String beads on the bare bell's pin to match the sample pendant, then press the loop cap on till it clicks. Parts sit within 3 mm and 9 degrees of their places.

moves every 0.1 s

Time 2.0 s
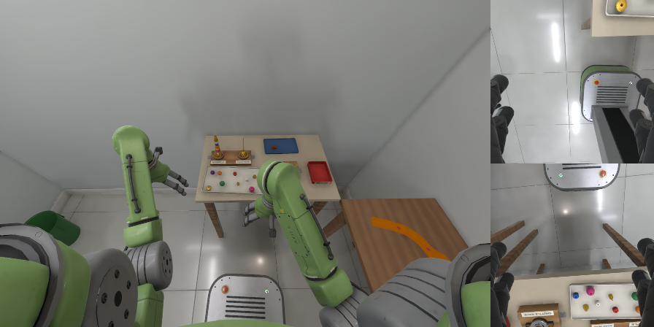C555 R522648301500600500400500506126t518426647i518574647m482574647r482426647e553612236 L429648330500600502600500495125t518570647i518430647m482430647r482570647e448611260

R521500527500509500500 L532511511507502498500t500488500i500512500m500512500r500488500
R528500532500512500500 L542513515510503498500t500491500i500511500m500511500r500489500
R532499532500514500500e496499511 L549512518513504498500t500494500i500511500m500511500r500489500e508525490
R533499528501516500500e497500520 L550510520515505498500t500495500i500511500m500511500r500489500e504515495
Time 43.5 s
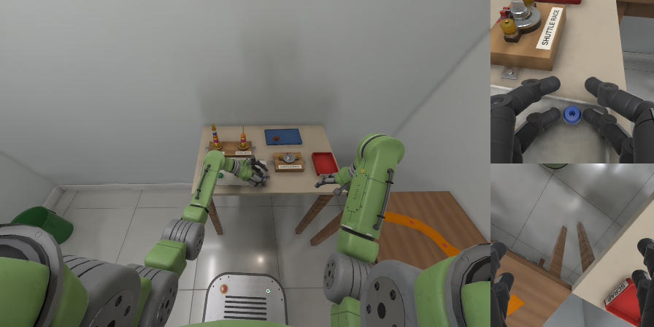C555 R584647319500600499440500580126t518426647i518574647m482574647r482426647e558611252 L524676361581558510512500401021t518518647i518481646m482481646r482518647e460630279

Lt500497499i500505499m500505499r500494498
Lt500497500i500503500m500499500r500499500
Lr500500501
Lt500496501i500503501r500501501
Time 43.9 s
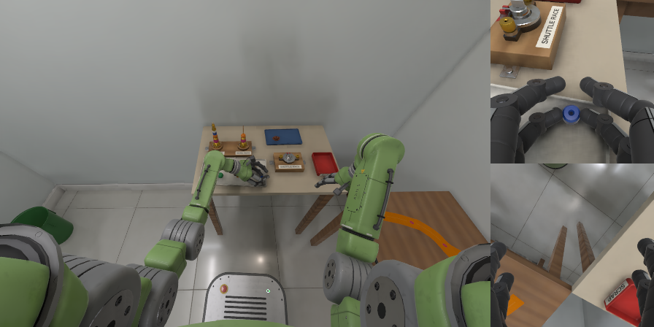C555 R584647319500600499440500580126t518426647i518574647m482574647r482426647e558611252 L524677361581558510512500401012t518514646i518486646m482482646r482516647e460630279

Lt500501500i500500501r500499500
Lt500497499i500505499m500506499r500493498
Lt500497499i500505498m500507499r500492498
Lt500499500i500501499m500499500r500499499
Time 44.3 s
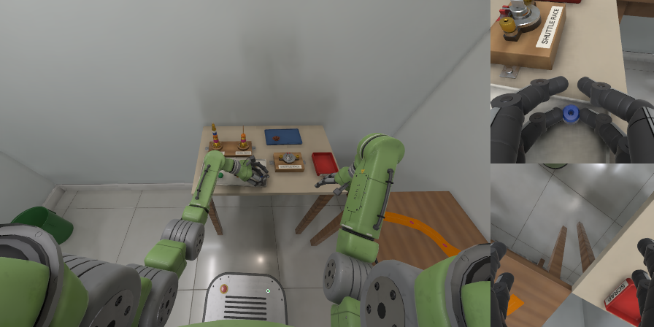C555 R584647319500600499440500580126t518426647i518574647m482574647r482426647e558611252 L524677361581558510512500401006t518511646i518489646m482483646r482515647e460630279

Lt500499499i500503498m500504498r500495498
Li500502499m500504498
Lt500498499i500504499m500506498r500494498
Lm500505499
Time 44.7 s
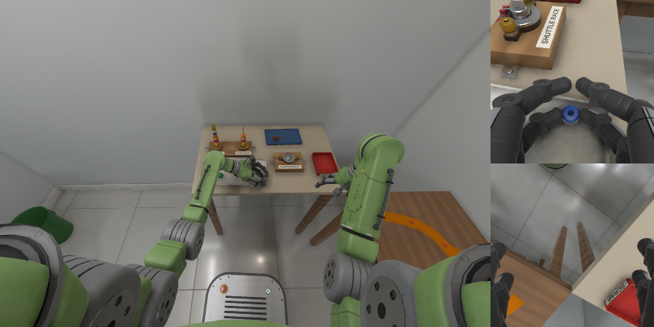C555 R584647319500600499440500580126t518426647i518574647m482574647r482426647e558611252 L524677361581558510512500401002t518510645i518492644m482483646r482514646e460630279

hold
hold
hold
hold
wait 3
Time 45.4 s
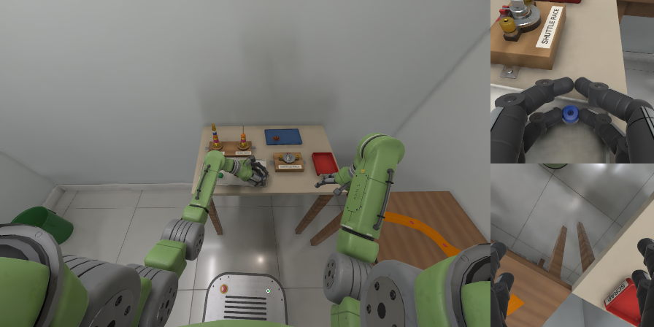C555 R584647319500600499440500580126t518426647i518574647m482574647r482426647e558611252 L524677361581558510512500401000t518509645i518493644m482483646r482514646e460630279

L500489499
L499477500
L497465504500497500500
L495456511500493500500
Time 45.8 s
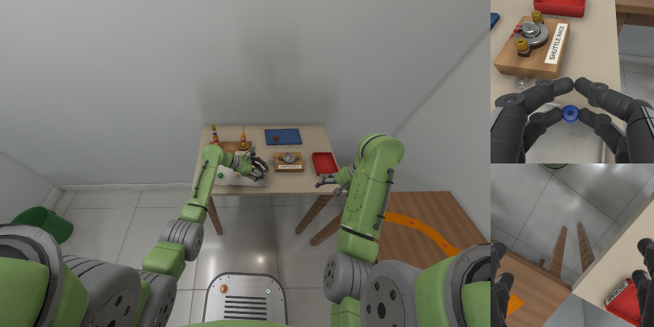C555 R584647319500600499440500580126t518426647i518574647m482574647r482426647e558611252 L523666363581558513516500401000t518509645i518493644m482483646r482514646e459629278

L491457518500489500500
L488462524500485500500
L487468527500483499500
L487472527501482499500
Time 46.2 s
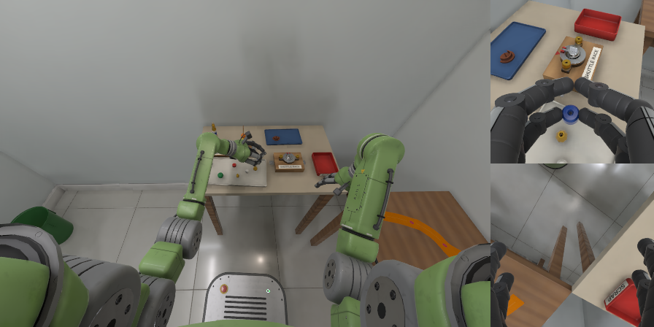C555 R584647319500600499440500580126t518426647i518574647m482574647r482426647e558611252 L518650374576557531538500407000t518509645i518493644m482483646r482514646e459626279

L488474526501482500500
L488474525500482500500
L488474526500482500500
L487475527501482500500
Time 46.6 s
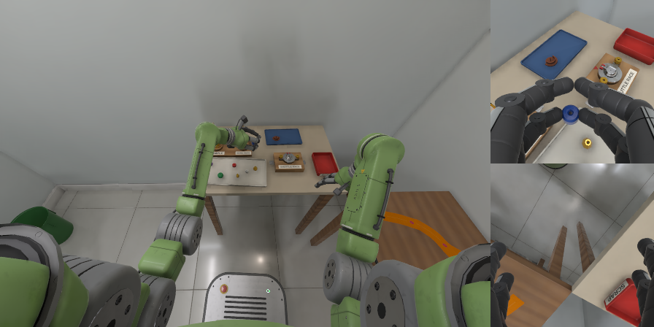C555 R584647319500600499440500580126t518426647i518574647m482574647r482426647e558611252 L512639387565557550561500421000t518509645i518493644m482483646r482514646e459623281

L485477531501482500500
L483482536500483500500
L481491540500486500500
L481499539500490501500
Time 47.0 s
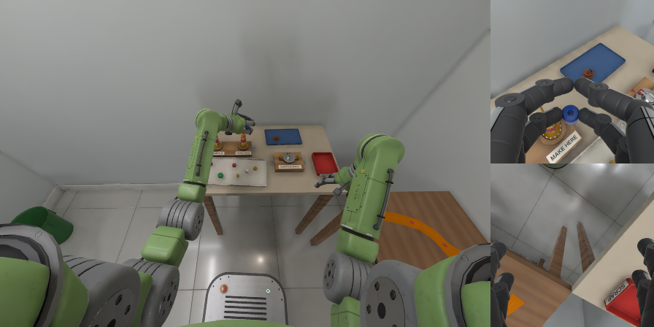C555 R584647319500600500440500580126t518426647i518574647m482574647r482426647e558611253 L505633403552557563577500436000t518509645i518493644m482483646r482514646e460618289

L484503531
L489504520501498500500
L494503509
hold
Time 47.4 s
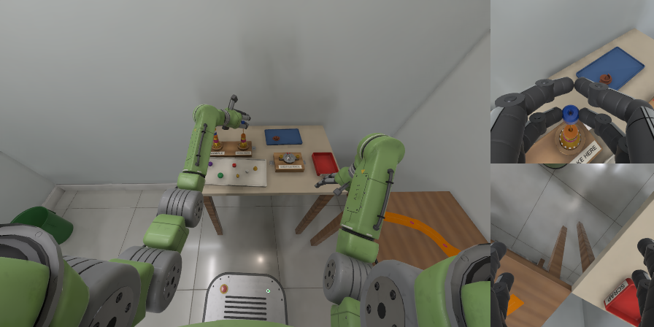C555 R584647319500600499440500580126t518426647i518574647m482574647r482426647e558611252 L501635411550557565579500439000t518509645i518493644m482483646r482514646e460614295

hold
hold
hold
hold
hold
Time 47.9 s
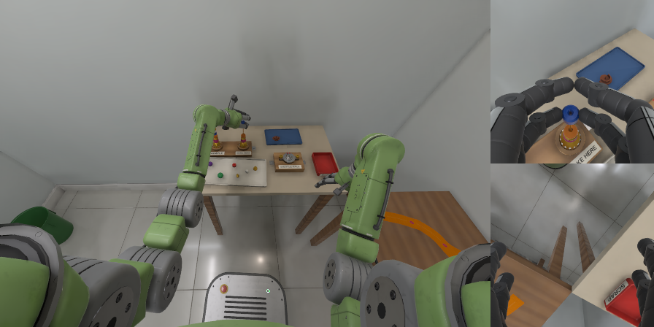C555 R584647319500600499440500580126t518426647i518574647m482574647r482426647e558611252 L501635411550557565579500439000t518509645i518493644m482483646r482514646e460614295

hold
L499500498
L500502498
L500504498
L500507499
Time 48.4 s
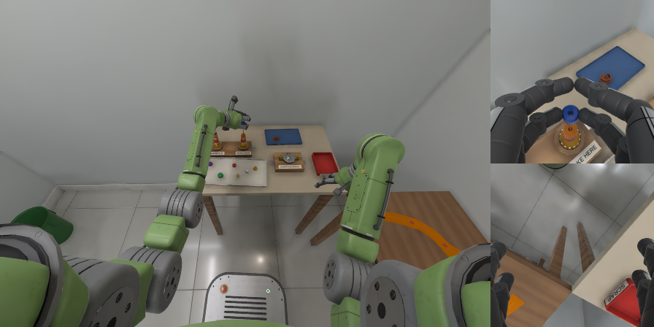C555 R584647319500600499440500580126t518426647i518574647m482574647r482426647e558611252 L501636411550557565579500439000t518509645i518493644m482483646r482514646e460615295

L499511499
L499516499
L499522499
L500526499
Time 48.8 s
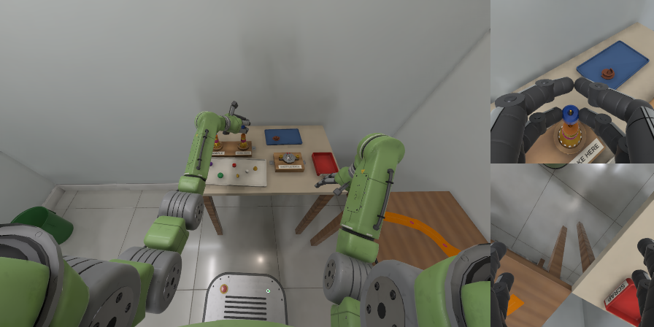C555 R584647319500600499440500580126t518426647i518574647m482574647r482426647e558611252 L501643411550557565579500439000t518509645i518493644m482483646r482514646e460617294

L500523499
L499516499
L499507499
hold
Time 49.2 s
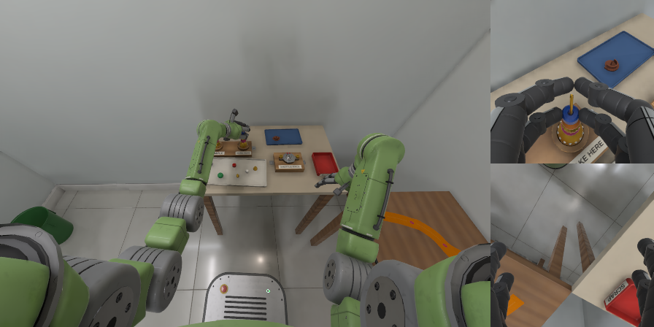C555 R584647319500600499440500580126t518426647i518574647m482574647r482426647e558611252 L501651411550557565579500439000t518509645i518493644m482483646r482514646e460619294

hold
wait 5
Lt500502501i500498501m500503499r500497499
Lt500507501i500491502m500499500r500502500
Lt500512501i500485502m500495500r500508500
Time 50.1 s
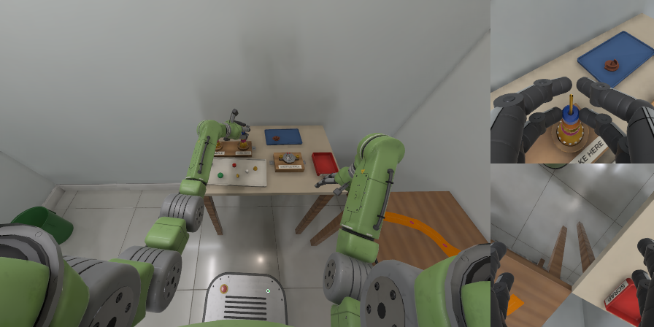C555 R584647319500600499440500580126t518426647i518574647m482574647r482426647e558611252 L501651411550557565579500439008t518513646i518489646m482482646r482515646e460619294

Lt500512501i500485501m500494500r500509500
hold
Li500495500
Lt500501500m500499500r500501500
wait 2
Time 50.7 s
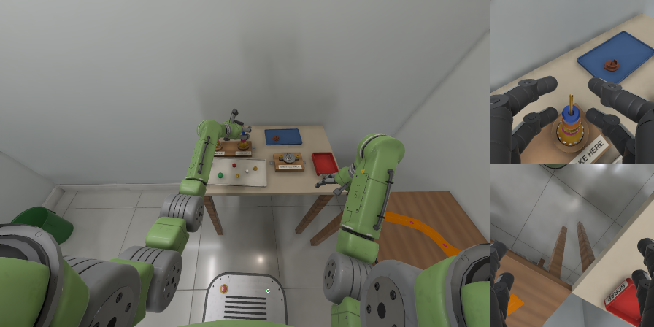C555 R584647319500600499440500580126t518426647i518574647m482574647r482426647e558611252 L501651411550557565579500439030t518523647i518477646m482477646r482523646e460619294

L494498491t500497500i500502500m500503500r500497500
L487498482t500496499i500504499m500505499r500495499
L482499471t500498500i500501500m500502500r500499500
L483500462t500498499i500503499m500503499r500497499
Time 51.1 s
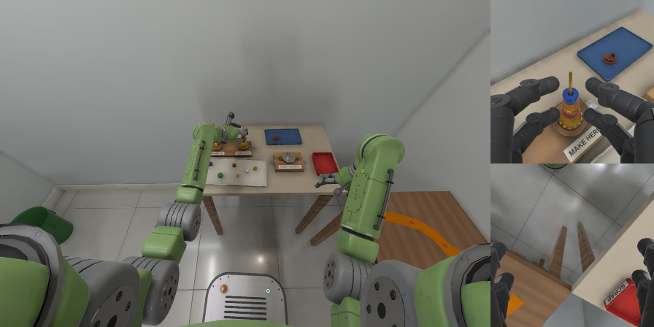C555 R584647319499600499440500580126t518426647i518574647m482574647r482426647e558611252 L496650404550557565579500439024t518520646i518479646m482480646r482520646e457622286

L496507456500498500500t500495499i500507498m500507498r500493498
L510514454500497500500t500499500i500500501m500501500r500499500
L520518454500496500500t500497499i500504499m500505499r500496499
L522519456500496500500t500503501i500496502m500496502r500504502
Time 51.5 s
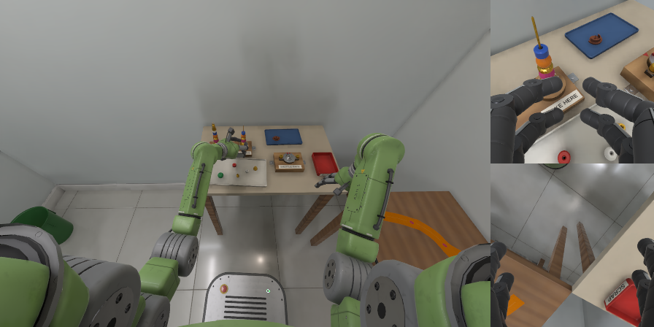C555 R585647319500600499440500580126t518426647i518574647m482574647r482426647e558611253 L499655385547557567582501442019t518518646i518482646m482483645r482517645e457630267

L519522461500497500500t500503501
L515524469500498500500i500497501
L509523481
L503519492500499499500m500499500
